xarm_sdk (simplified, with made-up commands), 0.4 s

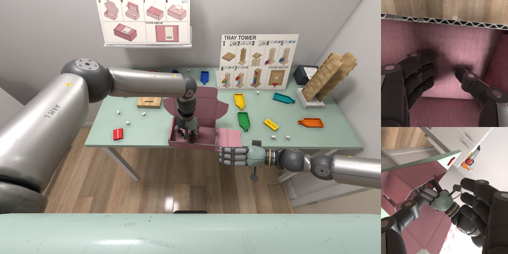R 395 -136 923, 28 90 -32, -60 43 68, 54, tips 0 -40 145, 23 32 147, 0 32 147, -23 32 147. L 539 16 821, 0 0 -100, 10 99 0, 30, tips 0 25 145, 23 -23 147, 0 -23 147, -23 -23 146. Base. Head 0 56. Camera 124 -2 1504, 56 0 -83, 0 -100 0
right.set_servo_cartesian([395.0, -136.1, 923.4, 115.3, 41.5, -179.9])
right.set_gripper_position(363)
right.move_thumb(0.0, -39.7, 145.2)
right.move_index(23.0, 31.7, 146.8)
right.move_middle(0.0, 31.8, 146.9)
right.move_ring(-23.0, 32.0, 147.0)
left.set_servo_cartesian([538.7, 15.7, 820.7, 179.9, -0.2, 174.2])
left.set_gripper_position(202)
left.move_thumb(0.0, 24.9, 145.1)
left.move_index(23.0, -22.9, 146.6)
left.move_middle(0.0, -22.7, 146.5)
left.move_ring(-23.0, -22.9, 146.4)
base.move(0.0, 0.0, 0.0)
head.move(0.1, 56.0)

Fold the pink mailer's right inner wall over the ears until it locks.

right.set_servo_cartesian([398.5, -186.6, 886.8, 102.3, 19.2, -191.2])
right.set_gripper_position(304)
right.move_thumb(0.0, -33.8, 144.9)
right.move_index(23.0, 29.9, 146.7)
right.move_middle(0.0, 30.0, 146.7)
right.move_ring(-23.0, 29.6, 146.1)
left.set_servo_cartesian([538.5, 16.7, 810.8, 179.9, -0.3, 174.2])
left.move_thumb(0.0, 23.9, 145.2)
left.move_index(23.0, -23.3, 147.0)
left.move_middle(0.0, -23.6, 146.9)
left.move_ring(-23.0, -24.1, 146.8)
base.move(0.0, -0.2, 0.0)
